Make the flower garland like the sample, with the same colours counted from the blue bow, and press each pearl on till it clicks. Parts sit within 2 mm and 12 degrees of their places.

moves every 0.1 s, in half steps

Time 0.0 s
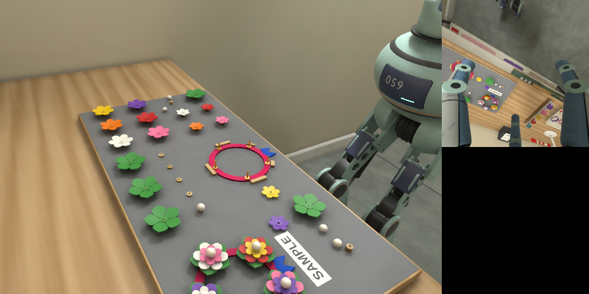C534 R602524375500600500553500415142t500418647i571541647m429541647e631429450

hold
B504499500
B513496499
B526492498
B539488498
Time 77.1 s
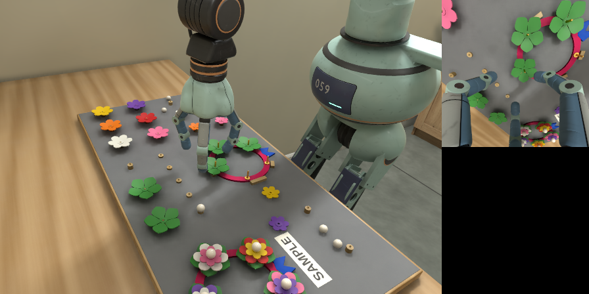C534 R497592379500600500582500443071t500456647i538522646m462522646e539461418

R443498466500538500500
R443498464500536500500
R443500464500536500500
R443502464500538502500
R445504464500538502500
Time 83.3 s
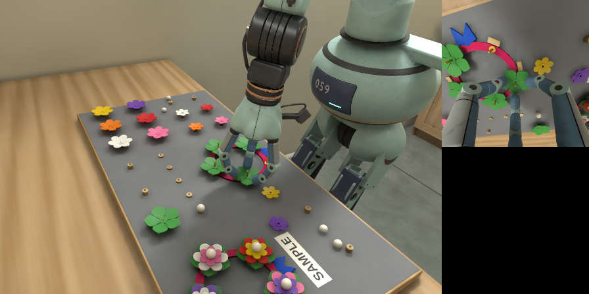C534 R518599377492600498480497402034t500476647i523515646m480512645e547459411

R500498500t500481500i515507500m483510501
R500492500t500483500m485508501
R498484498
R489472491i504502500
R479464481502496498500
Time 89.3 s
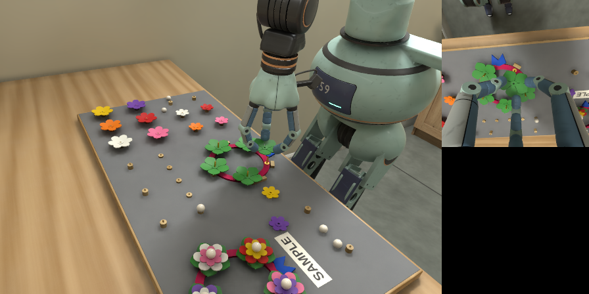C534 R529591389500600500494500400036t500475647i521514646m479514647e551449419

R512526503500498500500
R504522502
R500518500
R500520500
R500520500
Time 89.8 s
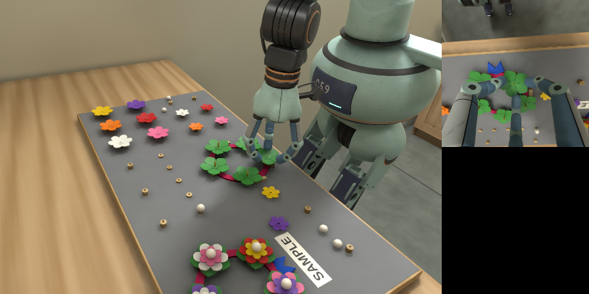C534 R530597389500600500495500400036t500475647i521514646m479514647e549453416

R500514500
hold
hold
hold
R500500500t500504499i498497499m503496499
Rt500498499i503500499m498499499
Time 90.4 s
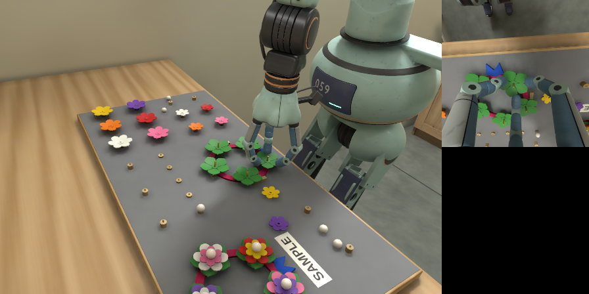C534 R530599389500600500495500400036t500474647i522514646m479514647e549454415

Rt500492500i508503500m492503500
Rt500490500i510504501m490504500
R500492500
R498484500i504502500
R488472507
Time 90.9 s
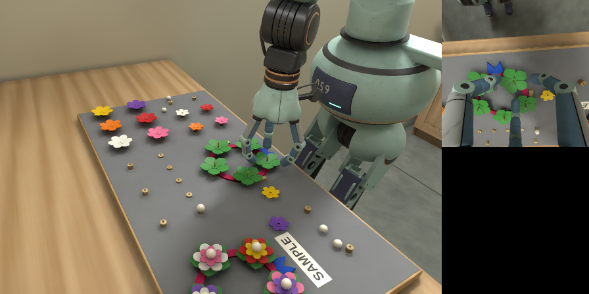C534 R530596389500600500495500400056t500464647i531518647m469518647e549453416

R475466516
R454472525500498500500
R436486535
R421494544500498500500
R413498548
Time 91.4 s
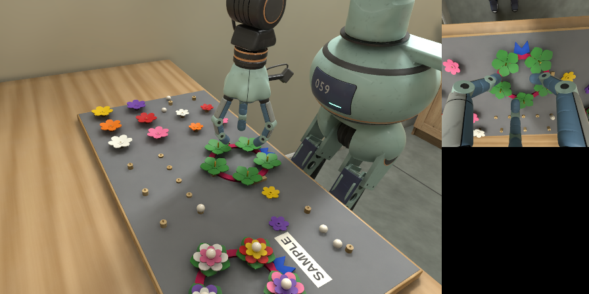C534 R514591398500600500496500400056t500464647i531518646m469518647e545451424

R409500549500498500500
R409500549
R409500551502498502500
R409500551502498502500
R411500549500496502500
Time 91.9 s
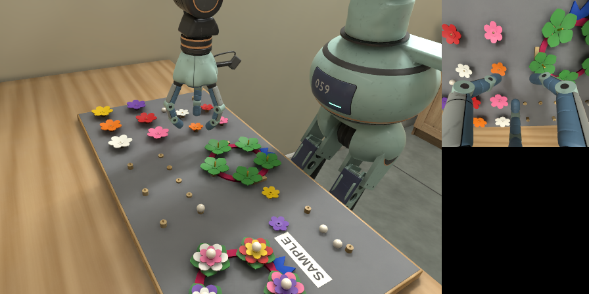C534 R492591410501600500498500400056t500464647i531518646m469518647e534455433

R411500549
R409502551
R413504548502498500500
R423508542
R436512535500498502500
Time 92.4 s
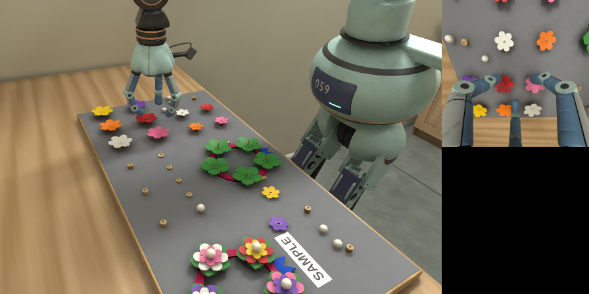C534 R467593424501600500500500400056t500464647i531518646m469518647e523464440

R454514525
R471512516
R486508507
hold
hold
hold
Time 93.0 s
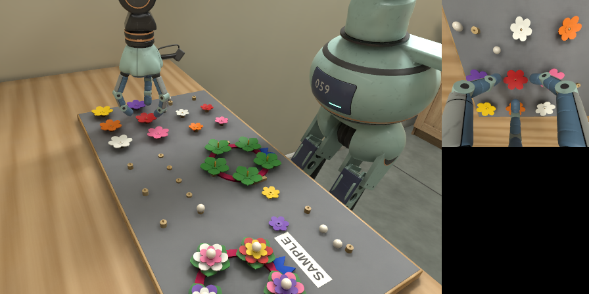C534 R461595427500600500501500400056t500464647i531518646m469518647e519469443

R502508500500498500500t500506500i496498500m504497500
R502516502
R502518502t500506500i496498500m504498500
R500516500t500506500i496498500m505498500
R500510500t500506500i496498500m505498500
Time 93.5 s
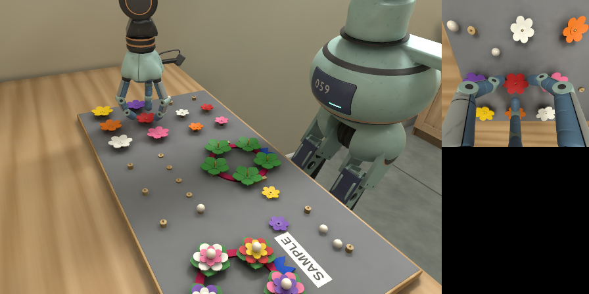C534 R462599427500600500501500400045t500471647i527516646m473515647e518471442

R500506500t500506500i496498500m504498500
Rt500506500i496498500m504497500
Rt500506500i497498500m504497500
Rt500506500i496497500m504497500
Rt500506500m505498500
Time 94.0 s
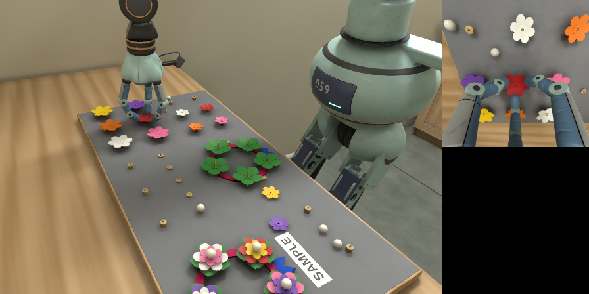C534 R462599427500600500501500400030t500480647i522513646m479512647e518471442

Rt500501499i496498500m505498500
Rt500500499i496498500m504497500
Ri496498500m500499500
Ri498499500
Rt500505498i496498498m506497497
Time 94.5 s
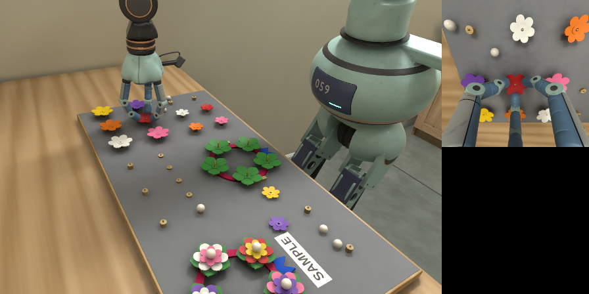C534 R462599427500600500501500400027t500480647i519511647m481511647e518471442

hold
R500500500
R500494500m506496498
R502486500
R512474495
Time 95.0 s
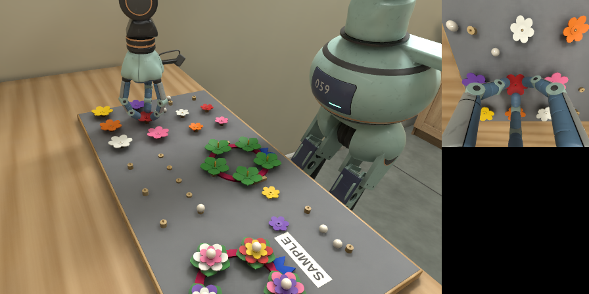C534 R462598427500600500501500400026t500481647i519511647m482511647e519470442

R523466490
R543464481
R562470473
R578484468
R586496464
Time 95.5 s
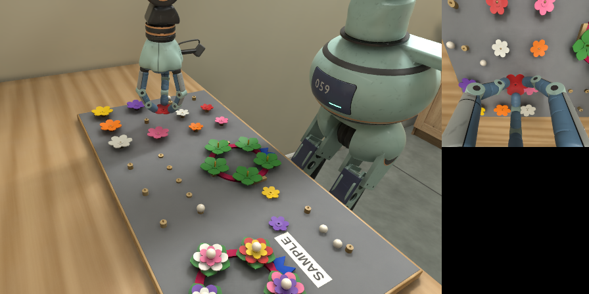C534 R475590421500600500501500400026t500480647i520511647m482511647e527459440

R586500464
R588500464
R588500464
R586500464500498498500
R586500464
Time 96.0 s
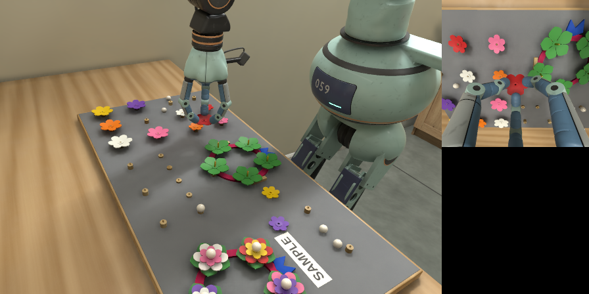C534 R499590411500600500502500400026t500480647i520511647m482511647e537452433

R584500464
R576500468
R564502473
R545502481
R527500488
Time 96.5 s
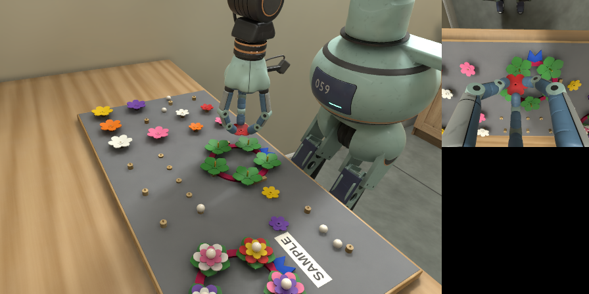C534 R517590404500600500502500400026t500480647i520511647m482511647e545448428

R514500495
R504500500
hold
hold
R506510504
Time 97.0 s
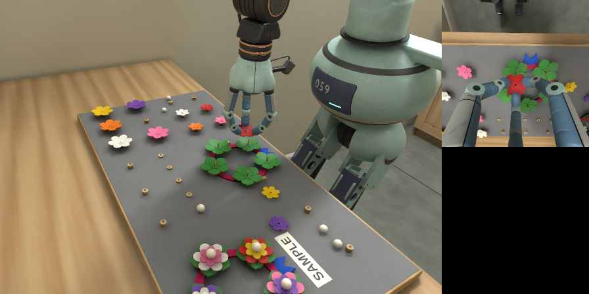C534 R519590403500600500502500400026t500480647i520511647m482511647e546448427

R513520507
R511522507500502500500
R504518504
R502518502
R502516500
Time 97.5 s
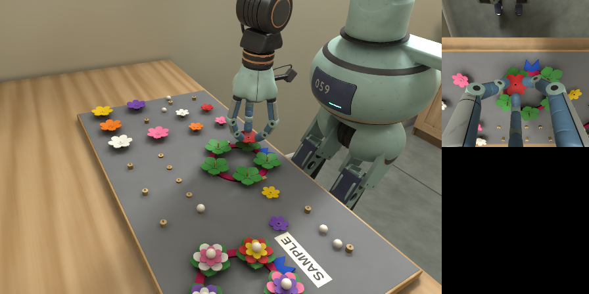C534 R521595405500600500501500400026t500480647i520511647m482511647e544451425

R500516500
R500516500
R500510500
hold
R500500500
hold
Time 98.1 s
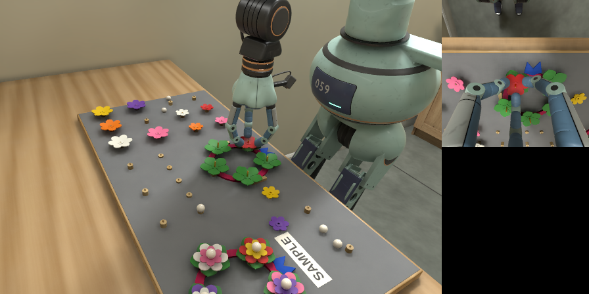C534 R521598405500600500501500400026t500480647i520511647m482511647e542453424

hold
R500502500t500499499i499500499m501498498
Rt500490500i506504500m493503499
Rt500485500i511507500m487506500
R500498500t500486500i511507500m487507500
R500492500
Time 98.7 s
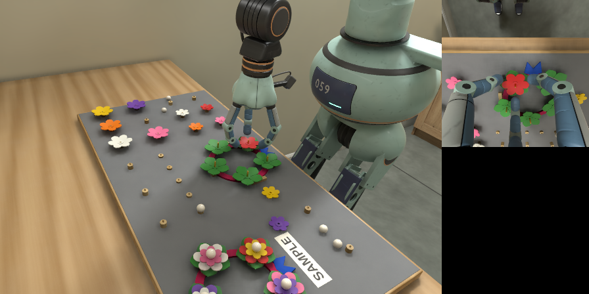C534 R521598405500600500501500400052t500466647i529517647m471517647e542453424

R498484500
R486472499500496500500
R472466498500490500500
R448474498500488500500
R425488495500488500500
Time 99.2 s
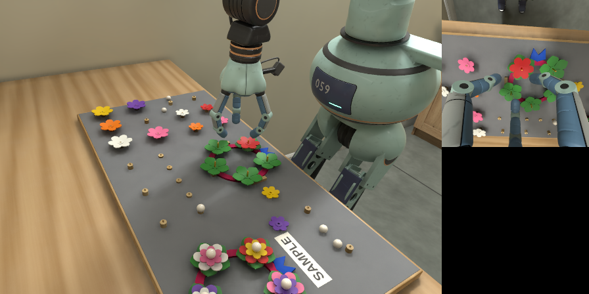C534 R513592404500600500508500400056t500464646i531518646m469518646e543450427

R409498495500486500500
R399500493500486500500
R397500493500486502500
R397500493500486502500
R397500495500486502500
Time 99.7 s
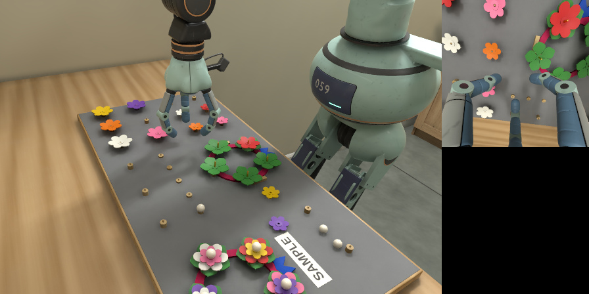C534 R486592402501600500522500402056t500464646i531518646m469518646e533459429

R395500494500486502500
R395500494500486502500
R397502495500486500500
R411508494500486500500
R425512495500486502500
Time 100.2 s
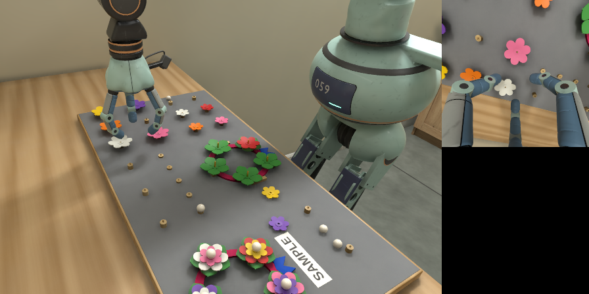C534 R459593400501600500535500406056t500464646i531518646m469518646e521475430

R448514496500488504500
R466514498500490502500
R484508499
hold
hold
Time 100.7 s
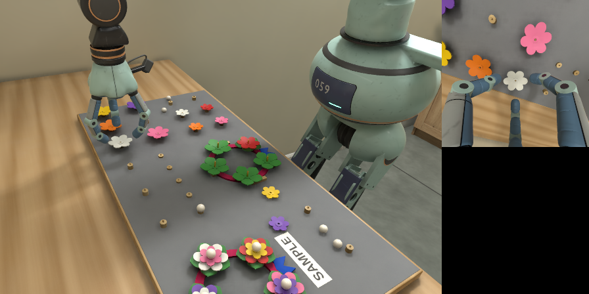C534 R453595400501600500540500408056t500464646i531518646m469518646e518483430

hold
R500508500t500504500i496498500m504498500
R500518500
R500520500t500504500i496498500m504498500
R498514498t500504500i496498500m504498500
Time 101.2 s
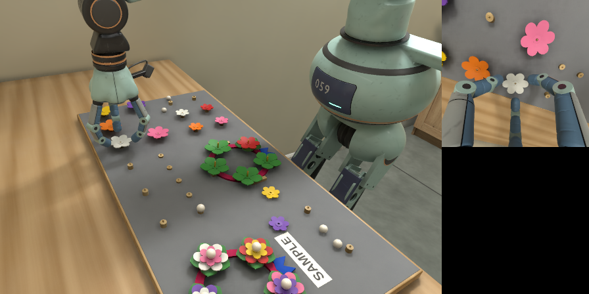C534 R453598400500600500540500408048t500468646i528516646m472516646e517484430

R500510500t500504500i496498500m504498500
R500506500t500504500i496498500m504498500
R500502500t500504500i496498500m504498500
Rt500504500i496497500m504498500
Rt500504500i496497500m504498500
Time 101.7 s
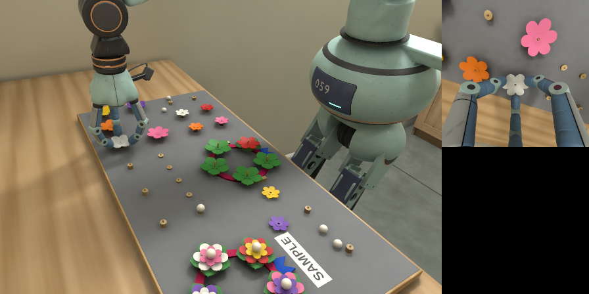C534 R453599400500600500540500408035t500475646i522513646m478513646e517485429

Rt500504500i496497500m504498500
Rt500504500i496498500m504497500
Rt500504500i496498500m504497500
Rt500504500i496498500m504497500
Rt500504500i495497500m505497500
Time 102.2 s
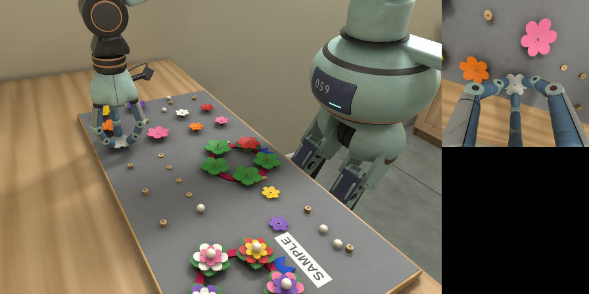C534 R453599400500600500540500408027t500480647i519511647m481511647e517485429

Rt500502499i496498498m504498498
Rt500503498i495497497m505497497
R500500500
R500494500
R502486500
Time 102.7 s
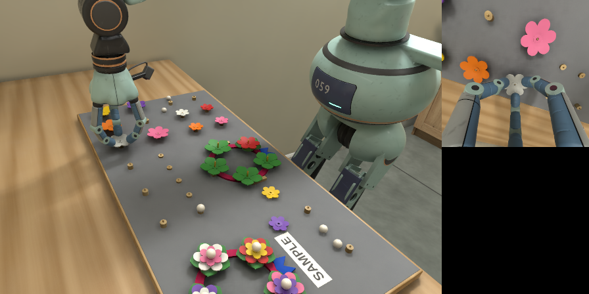C534 R453598400500600500540500408026t500479646i519510647m481511647e517485429

R514474501500504500500
R532466500500510500500
R558464498500514500500
R580470498500518500500
R598484497500518500500
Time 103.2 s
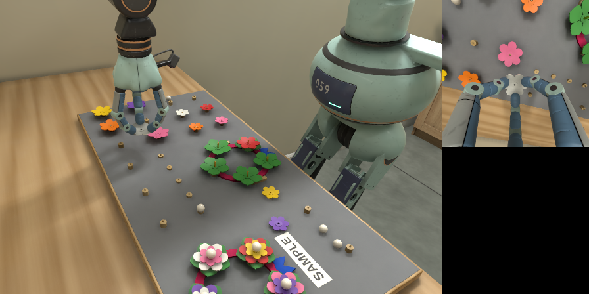C534 R467590400500600500529500404026t500479646i519510647m481511647e524471430

R608496496500518500500
R612500496500518498500
R608500498500518498500
R598500497500518498500
R582500498500518498500
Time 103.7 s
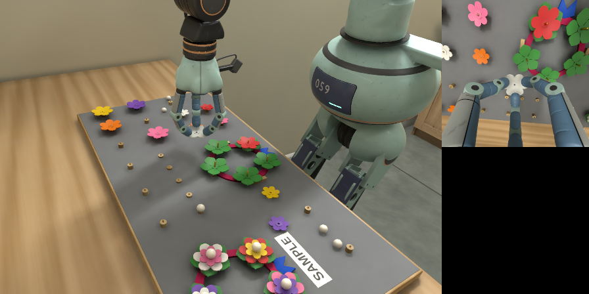C534 R496590399499600500512500401026t500479646i519510647m481511647e536456428

R556502498500516498500
R534502500500514498500
R516500499
hold
R500500500
hold
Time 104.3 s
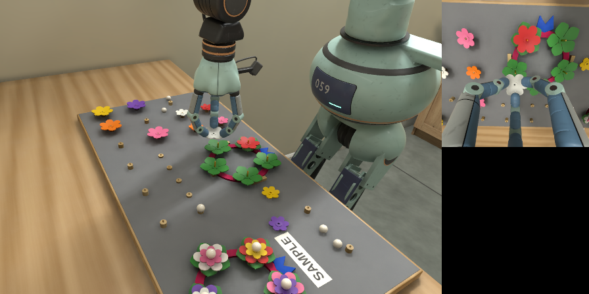C534 R502590399500600500504500400026t500479646i519510647m481511647e539453427

R502502502
R508510503500502500500
R515518507
R512520505500502500500
R506520504
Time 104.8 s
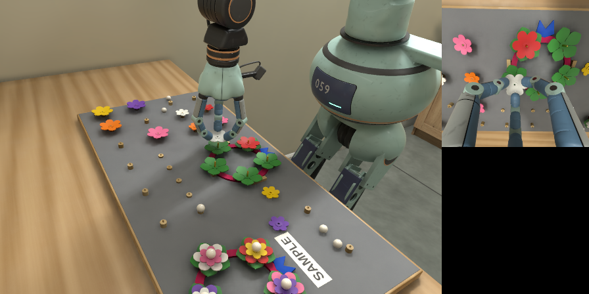C534 R505593400500600500503500400026t500479646i519510647m481511647e539454426

R502518502
R500516500
R500516500
R500516500
R500510500
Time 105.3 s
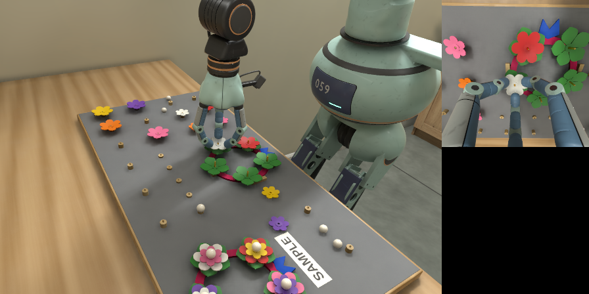C534 R505598400500600500503500400026t500479646i519510647m481511647e537457425

hold
hold
R500502500t500503499i495498498
Rt500498500i499501499m501500499
Rt500491501i507505500m493504500
R500498500t500486500i512508500m488507500
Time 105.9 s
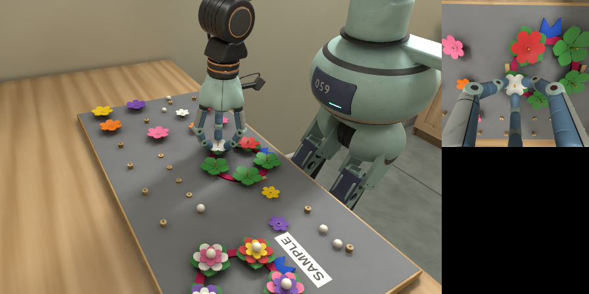C534 R505599400500600500503500400029t500477646i519511646m481511646e537458424

R500492500t500487500i512507500m488507500
R498484502
R491472509500504500500
R479466518500506500500i501501500
R460474533500508500500
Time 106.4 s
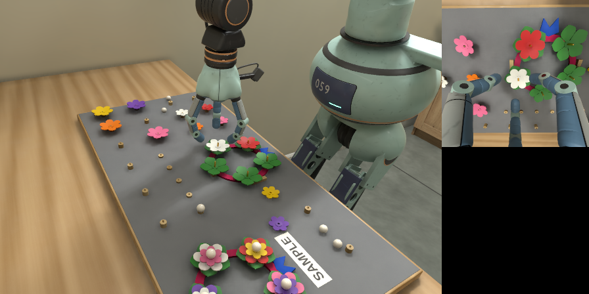C534 R503593402500600500500500400056t500464647i531518646m469518646e538454427

R441488546500508500500
R428498557500508500500
R422500564500508500500
R421500566500510500500
R421500566502510502500
